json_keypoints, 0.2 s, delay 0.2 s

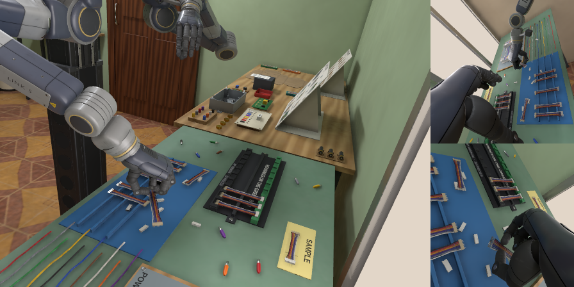R 367 -322 76, 0 1 -100, 78 63 1, 3, tips 18 33 106, 18 58 108, 6 45 63, -10 43 57, -22 42 52. L 249 39 319, 10 -24 -97, -37 89 -26, 96, tips 15 12 123, 21 -106 124, 4 -106 125, -13 -107 122, -28 -104 102. Base. Camera 633 -815 490, -24 87 -44, 94 33 12
{"right": {"points": [366.5, -322.7, 195.7, 357.6, -329.2, 75.6, 375.7, -314.6, 75.7], "thumb": [17.7, 33.4, 106.4], "index": [18.3, 58.3, 108.0], "middle": [6.1, 45.0, 63.5], "ring": [-10.2, 42.8, 57.0], "little": [-22.2, 41.9, 51.6]}, "left": {"points": [237.8, 67.7, 434.7, 227.6, 90.9, 303.8, 271.0, -12.5, 333.5], "thumb": [15.1, 12.0, 123.1], "index": [21.1, -105.7, 124.2], "middle": [4.0, -106.2, 125.3], "ring": [-12.5, -106.9, 121.5], "little": [-28.1, -104.4, 102.2]}, "base": [0.0, 0.0, 0.000]}

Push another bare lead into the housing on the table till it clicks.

{"right": {"points": [397.5, -324.5, 194.4, 389.0, -328.3, 74.4, 407.2, -319.6, 74.5], "thumb": [17.7, 37.4, 104.5], "index": [19.3, 53.7, 106.0], "middle": [6.1, 44.9, 63.5], "ring": [-10.2, 42.9, 55.9], "little": [-21.4, 41.5, 51.8]}, "left": {"points": [236.9, 67.8, 434.8, 226.8, 90.9, 304.0, 270.1, -12.5, 333.8]}, "base": [0.0, 0.2, 0.000]}
